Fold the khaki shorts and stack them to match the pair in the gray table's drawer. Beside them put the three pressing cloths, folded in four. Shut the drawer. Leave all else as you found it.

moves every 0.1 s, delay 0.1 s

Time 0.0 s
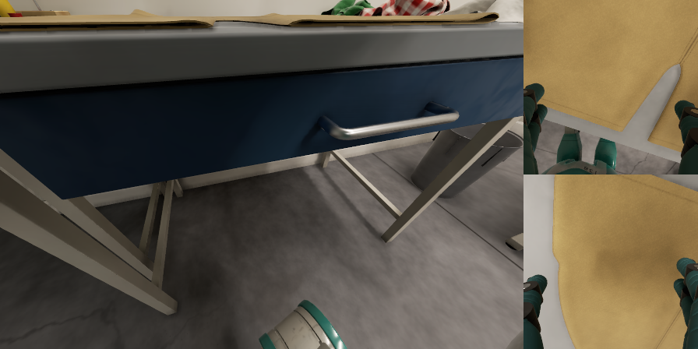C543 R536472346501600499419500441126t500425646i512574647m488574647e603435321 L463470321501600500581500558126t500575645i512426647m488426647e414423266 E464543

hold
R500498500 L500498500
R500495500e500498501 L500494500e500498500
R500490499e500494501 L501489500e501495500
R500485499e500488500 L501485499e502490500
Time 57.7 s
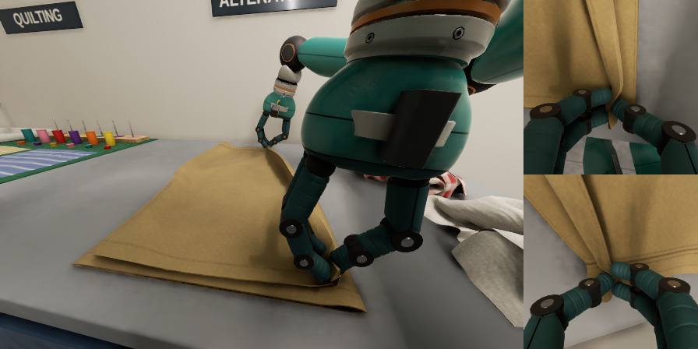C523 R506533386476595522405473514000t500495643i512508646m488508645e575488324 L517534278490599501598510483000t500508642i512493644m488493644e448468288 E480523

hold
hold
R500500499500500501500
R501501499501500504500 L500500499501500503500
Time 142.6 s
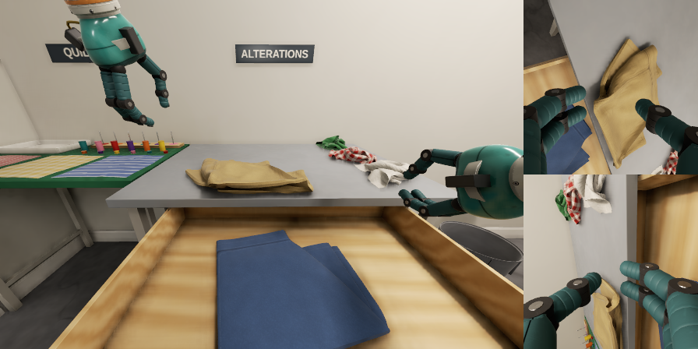C523 R573540323499543590500590457014t500484645i512516646m488516646e636483245 L446505346504588547531455583050t500534645i512467647m488467647e386444272 E500523

R514514477510500500500t500506498i500495498m500495498 L504502501498512505500
R513511464507500500500t500499502i500500501m500500501 L504502501498512504500
R512508456505500500500t500502500i500498500m500498500 L504502501497512504500
R511507453505500499500t500508497i500493498m500494498 L504502501497512505500
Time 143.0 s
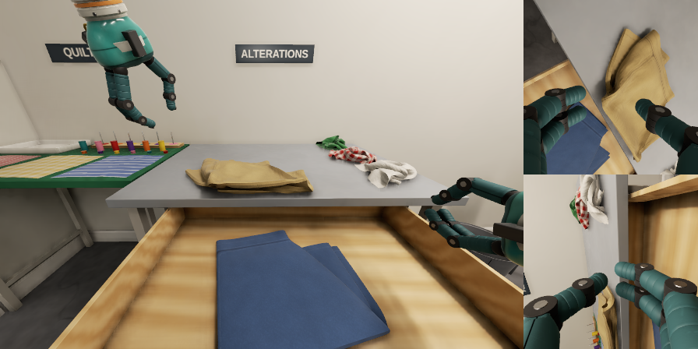C523 R579545309499533594500594467007t500488645i512512646m488512646e639485235 L448506347506590542549460577050t500534645i512467647m488467647e387445273 E500523

R511507452504500499500t500500501i500501500m500501500e505496479 L504502501498512505500
R512507451504500500500t500506498i500496499m500496499 L504502501498512505500
R512507451504500500500t500498502i500501502m500501502 L504502501498512505500
R511508451504500500500t500502502i500498502m500499502 L504502501498511505500
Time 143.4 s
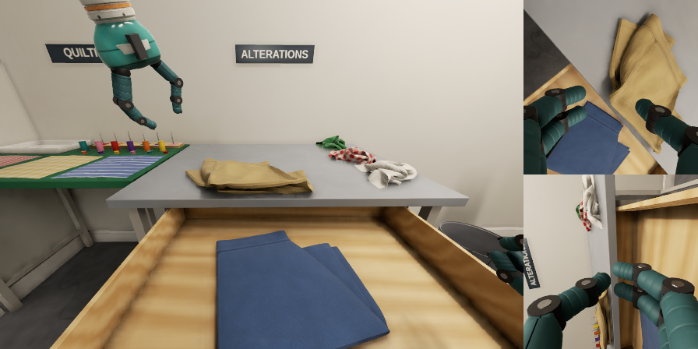C523 R584548287500527596500596473000t500493644i512509645m488509645e641483225 L449507347507592538566467568050t500534645i512467647m488467647e389445275 E500523

R510508453504500500500t500501502i500498501m500498501 L504501501498511504500
R509508454504500500500t500503501i500496500m500496500 L505502501498512504500
R506507458i500495500m500495500 L504503501497512505500
R503508461t500504498i500497499m500497499e499508486 L504502501497512505500
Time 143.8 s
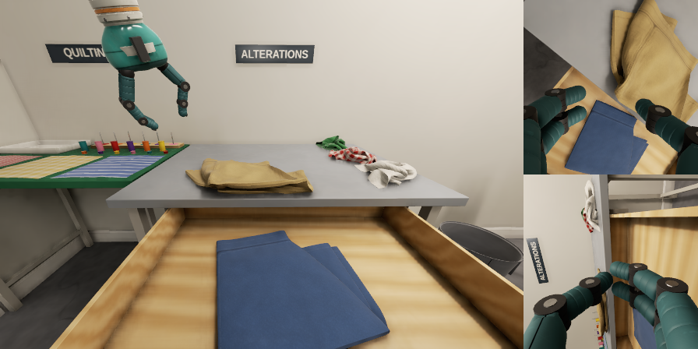C523 R588551267500523597500597477000t500494646i512506647m488507646e641485216 L451508347507594533579474556050t500534645i512467647m488467647e391446278 E500523

R501508463501500500500t500513494i500491496m500491496 L505501501498512505500e507498505
R500508464t500521488i500484492m500485492 L504502501498512505500e507498505
R499510467t500522486i500482490m500483491 L504502501498512505500e506498504
R498513471t500514492i500488494m500489495 L504503501498512504500
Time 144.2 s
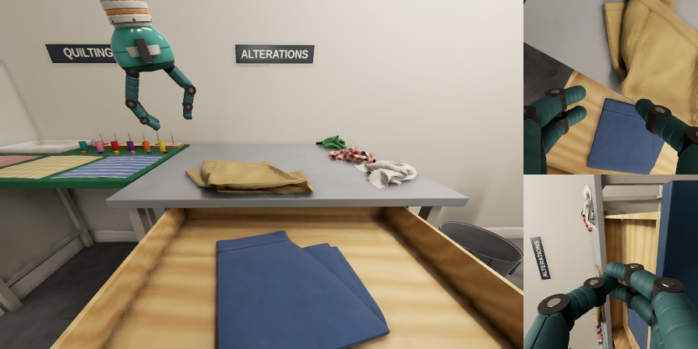C523 R588554251500522598500598478000t500499643i512503645m488503645e640490209 L453509348505596529589482541050t500534645i512467647m488467647e395445280 E500523

R494519481499500500500t500507496i500494497m500495498 L505501502498512504500
R489527490498500500500t500500499i500499500m500500501 L505502502497512505500
R486532497498500500500t500498500i500501500m500502500 L504502501497512505500
R486533501498500500500i500501500m500501500 L504502501498511505500
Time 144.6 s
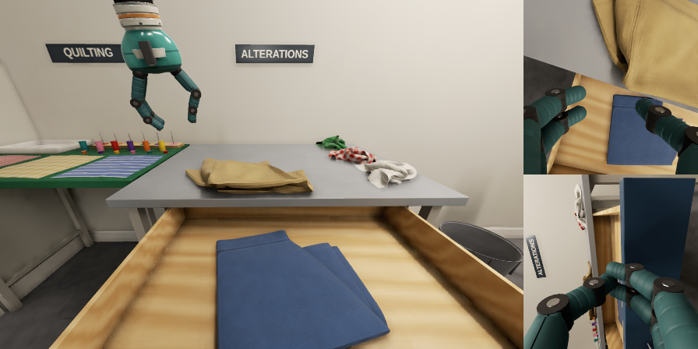C523 R584565245499524597500597476000t500497644i512504646m488505646e637500204 L455510348504597525596490525050t500534645i512467647m488467647e398446283 E500523

R486531502497500500500m500501500 L505502501498511505500
R487528502 L505502501498512505500
R489520506e491518504 L504502501498512504500
R491511510499500500500 L504502501498512503500
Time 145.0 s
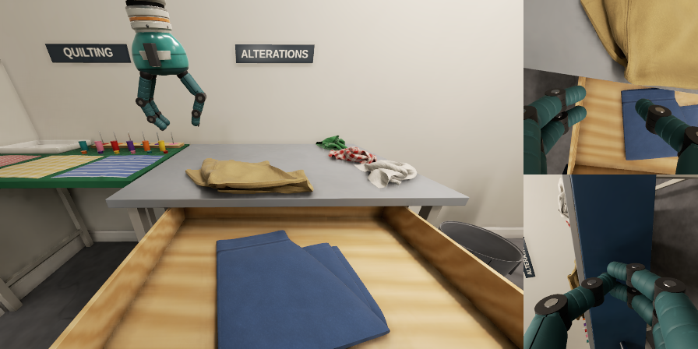C523 R578577247499526597500597474000t500497644i512505646m488505646e632511204 L457511348501598521600497507050t500534645i512467647m488467647e401446285 E500523

R493506512 L505503502498512503500
R495503512 L505504501498512503500
R497501511 L504503501499512502500
R499500510 L505503501499512501500
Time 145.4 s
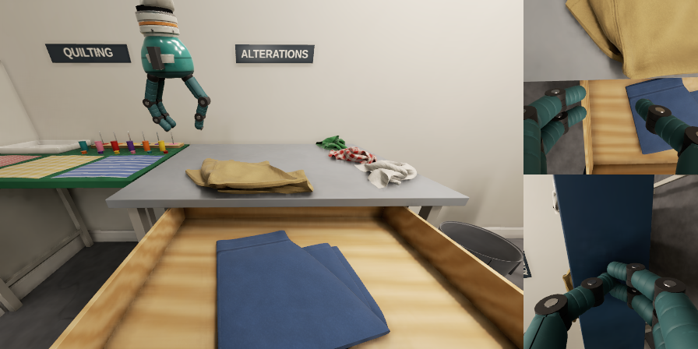C523 R576579252499526596500596474000t500497644i512505646m488505646e631513206 L459512349501598519599501489050t500534645i512467647m488467647e404447287 E500523

R500500512i500499500m500499500 L505503501499512501500
R500500515 L505503501498512501500i500501500m500501500
R500500523 L505503502498511501500t500496499i500503499m500503499
R500500536t500508497i500492497m500492497 L505504503499511501500t500500501i500501500m500501500
